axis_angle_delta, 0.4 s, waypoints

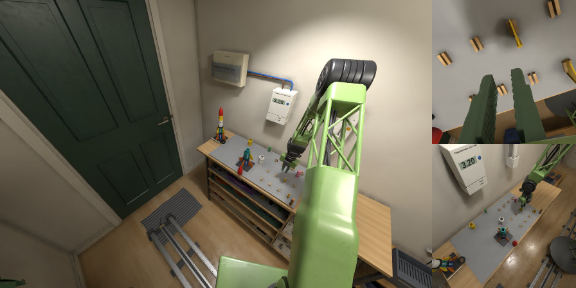R 783 -147 127, 0 1 -100, -66 -75 -1, 18. Base. Camera 24 210 931, 76 14 -63, 18 -98 0

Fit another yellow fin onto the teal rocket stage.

position: -1.2 -2.5 -0.8; rotation: -0.02 -0.01 1.00 9.1
base: 0.0 0.0 0.0
